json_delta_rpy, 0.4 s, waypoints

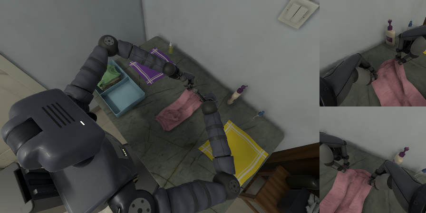R 648 -43 108, 4 37 -93, 100 2 5, 0, tips 17 41 125, 17 54 126, 6 45 63, -10 43 56, -22 42 51. L 653 63 107, -1 -38 -92, -99 14 -5, 0, tips 16 -38 125, 16 -53 126, 6 -45 63, -10 -43 56, -22 -42 51. Base. Camera 189 -203 876, 27 34 -90, 76 -65 -2

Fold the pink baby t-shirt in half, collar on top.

{"right": {"position": {"x": -31.6, "y": 3.0, "z": 21.4}, "rotation": {"roll": 0.0, "pitch": -2.0, "yaw": 0.9}, "thumb": {"thumb_x": -0.3, "thumb_y": 21.8, "thumb_z": -8.5}, "index": {"index_x": 3.5, "index_y": -22.1, "index_z": -9.0}, "middle": {"middle_x": 0.0, "middle_y": -0.2, "middle_z": 0.1}, "ring": {"ring_x": -0.1, "ring_y": 0.3, "ring_z": -0.2}, "little": {"little_x": 0.5, "little_y": -0.5, "little_z": 0.6}}, "left": {"position": {"x": -31.5, "y": 2.2, "z": 22.1}, "rotation": {"roll": -0.2, "pitch": -2.0, "yaw": -0.4}, "thumb": {"thumb_x": 1.1, "thumb_y": -20.6, "thumb_z": -8.0}, "index": {"index_x": 4.6, "index_y": 22.7, "index_z": -9.9}, "middle": {"middle_x": 0.0, "middle_y": 0.2, "middle_z": 0.1}, "ring": {"ring_x": -0.1, "ring_y": -0.3, "ring_z": -0.2}, "little": {"little_x": 0.7, "little_y": 0.8, "little_z": 0.8}}, "base": {"forward": 0.2, "left": 0.0, "turn_left": 0.0}}
